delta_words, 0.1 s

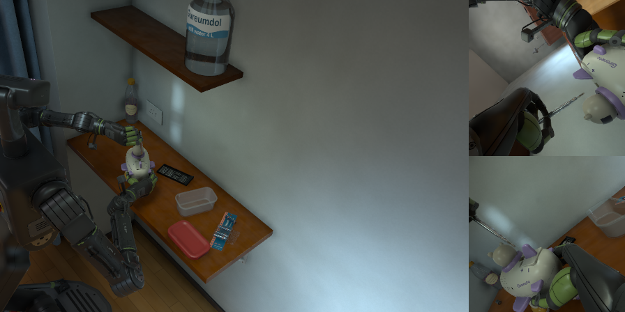R -222 1190 1301, -30 20 93, 95 1 31, 73, tips 16 3 125, 21 93 125, 3 90 125, -12 85 121, -28 104 102. L -213 1007 1320, 89 5 45, -46 3 89, 0, tips 18 -39 105, 19 -55 107, 7 -45 62, -10 -43 55, -22 -42 50. Base. Camera 1271, 9 62 78, 99 -14 0

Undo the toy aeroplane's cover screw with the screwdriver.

R right 0 close 15t504555487i500464496m501481497r500500500l500501499 L down 1 tipaway 0 open 1t502489494i504518486m500500499r499499499l500500499 B500500500
